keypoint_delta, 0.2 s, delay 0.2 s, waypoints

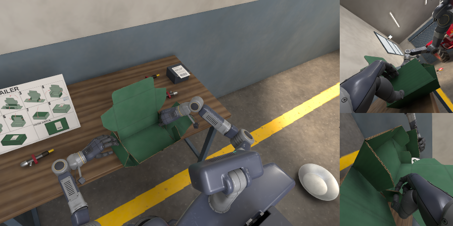R 57 1031 829, -33 83 45, -82 -2 -57, 0, tips 19 37 105, 21 51 107, 6 45 62, -10 43 56, -22 41 51. L -180 987 614, 67 55 50, -44 84 -33, 44, tips 15 -17 125, 21 -76 126, 4 -77 125, -13 -77 122, -28 -79 109. Base. Camera 1085, 7 75 65, 100 -9 0

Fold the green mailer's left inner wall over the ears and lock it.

R500502500500500501500500500t501506498i500494496m500499501r500500500l501500500 L522488516486513491494519496t500499500i500499500m500501499r500500500 B500500500
